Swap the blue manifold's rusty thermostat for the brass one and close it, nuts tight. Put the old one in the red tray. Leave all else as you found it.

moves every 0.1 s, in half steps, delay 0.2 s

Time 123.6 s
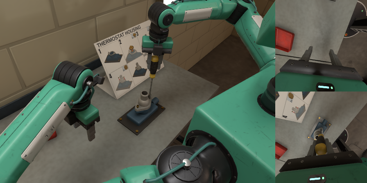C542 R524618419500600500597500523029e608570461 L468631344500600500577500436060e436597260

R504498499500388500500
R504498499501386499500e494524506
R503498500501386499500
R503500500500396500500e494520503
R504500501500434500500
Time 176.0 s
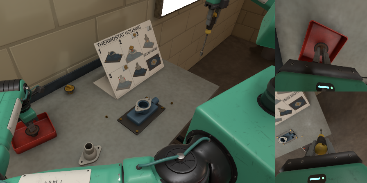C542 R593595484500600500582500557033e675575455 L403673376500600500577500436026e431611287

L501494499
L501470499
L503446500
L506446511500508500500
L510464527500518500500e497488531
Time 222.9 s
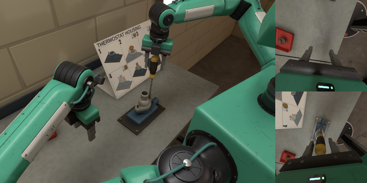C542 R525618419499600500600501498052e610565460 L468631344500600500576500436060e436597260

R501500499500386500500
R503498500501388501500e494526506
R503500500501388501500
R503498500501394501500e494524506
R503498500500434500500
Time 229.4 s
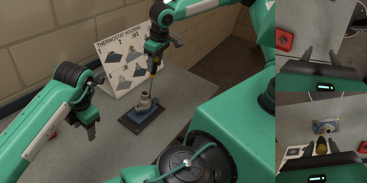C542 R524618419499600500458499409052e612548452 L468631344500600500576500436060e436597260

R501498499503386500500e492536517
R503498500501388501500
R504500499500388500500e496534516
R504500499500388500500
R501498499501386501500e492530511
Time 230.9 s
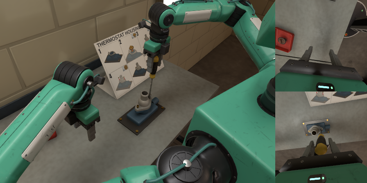C542 R524618419499600500543501590052e608574462 L468631344500600500576500436060e436597260

hold
hold
R504498499500500500460
R503498500500500500460
R503498500500500500460
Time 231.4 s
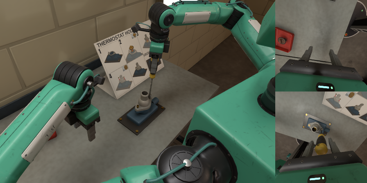C542 R524618419499600500515500599050e607574462 L468631344500600500576500436060e436597260

hold
R504498499500526500500
R504498499500570500500
R504498499500602500500e506476494
R503498500500612500500
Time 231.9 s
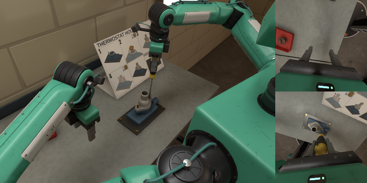C542 R524618419499600500528501596034e608574462 L468631344500600500576500436060e436597260

R503498500500612500500e503472492
R503498500499612499500
R504498499499614499500e503470492
R504498499499614499500
R504498499499614499500e500470489
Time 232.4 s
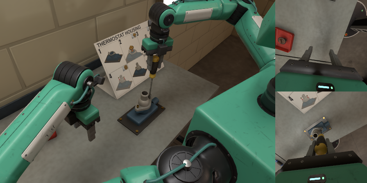C542 R524618419499600499597501526034e609566460 L468631344500600500576500436060e436597260

R504498499499612499500
R504498499499612499500e500470486
R504498499499612499500
R504498499497614497500e499466484
R504498499497612497500
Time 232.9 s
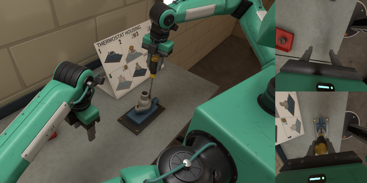C542 R524618419498600500571501430034e611558457 L468631344500600500576500436060e436597260

R506498500497612497500e500468483
R506498500497614500500
R504498499497614500500e500464480
R504498499499612499500
R503498497499612499500e496462476
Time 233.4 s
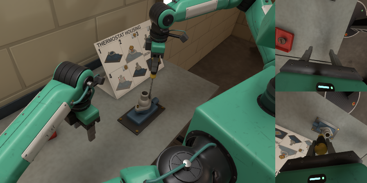C542 R525618419499600500475500403034e612548452 L468631344500600500576500436060e436597260

R504498499497614500500
R504498499497614500500e497462472
R503498500497612500500
R503498500499614499500e491458463
R503498500499612499500
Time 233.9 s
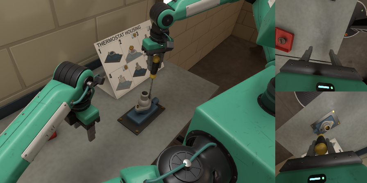C542 R525618419499600500404499473034e612538445 L468631344500600500576500436060e436597260

R504496499500612500500e490456456
R504496499500612500500
R504496499500614500500e487454448
R504496499499612499500
R504496499499588499500
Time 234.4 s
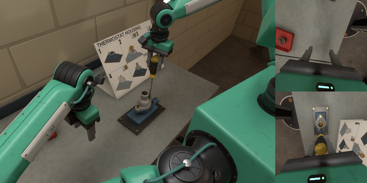C542 R524618419499600499428500569034e610526433 L468631344500600500576500436060e436597260

R504496499501544499500
hold
R504498501
hold
R504498501499500499518
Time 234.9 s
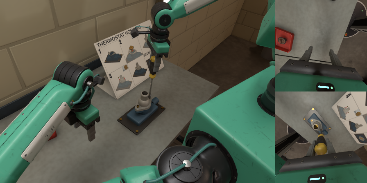C542 R524618419499600500470499596034e609522428 L468631344500600500576500436060e436597260

hold
R504498499501500499500
hold
R503498497500474500500e497506508
R503498500500430500500
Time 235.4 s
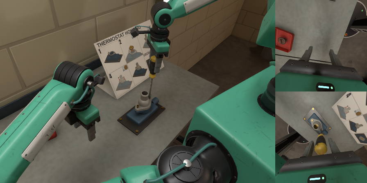C542 R525618419499600500470500596052e609522428 L468631344500600500576500436060e436597260

R503500500501398501500
R504502501501388501500e506546551
R503500500500388500500
R501498499501388499500e503546542
R501498499503386500500
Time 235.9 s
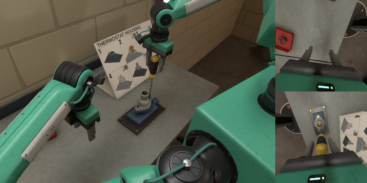C542 R525618419499600500413499550052e611531439 L468631345500600500576500436060e436597260

R504498499501386501500e502546538
R504500499500388500500
R503500500500386500500e497542531
R503500500500388500500
R501498499500388500500e496540524
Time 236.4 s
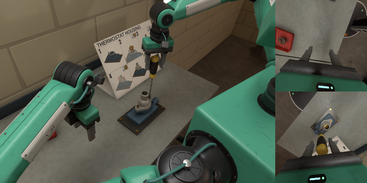C542 R525618419499600500413499450052e612543448 L468631344500600500576500436060e436597260

R503498497501386501500
R504498499501388501500e496538521
R504500499501388499500
R503500500501388499500e492536517
R501500499501386501500
